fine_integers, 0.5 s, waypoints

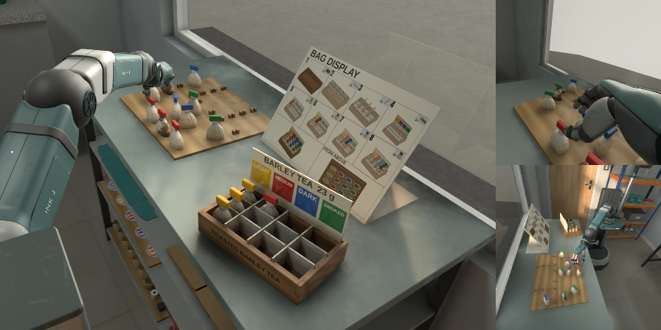R 733 -487 124, 55 2 -84, 38 -90 22, 38, tips 15 20 124, 21 74 125, 4 74 125. Base. Camera -340 -110 642, 68 -46 -57, -53 -85 5
73321,-48725,12406,28348,6663,8539,3839,1470,2029,12438,2114,7369,12543,420,7368,12517,0,0,0

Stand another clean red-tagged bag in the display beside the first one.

75347,-48446,8424,28326,6908,8546,3119,1470,2729,12438,2114,6769,12544,420,6768,12517,1,0,0
